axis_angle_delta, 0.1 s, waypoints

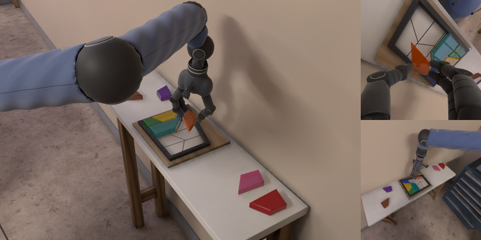R 499 -767 89, 13 16 -98, 12 98 18, 38, tips 0 -31 176, 15 30 178, -15 29 178. Base. Camera -515 -1110 820, 76 29 -58, 33 -94 -3

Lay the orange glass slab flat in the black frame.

position: 1.3 0.7 -0.4; rotation: 0.18 0.14 -0.97 11.7; gripper: 2.3; thumb: 0.0 2.4 -0.8; index: 0.0 -1.9 -0.6; middle: 0.0 -1.9 -0.6
base: 0.0 0.0 0.0
